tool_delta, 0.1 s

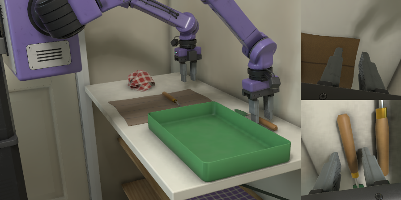R 312 402 1029, 8 100 3, -94 9 -34, 37. L 131 371 1407, 0 100 0, 94 0 35, 30. Base. Camera 426, -2 31 95, 100 5 0

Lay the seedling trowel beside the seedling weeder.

R501500510500500500500 L500500500500500500500 B500500500
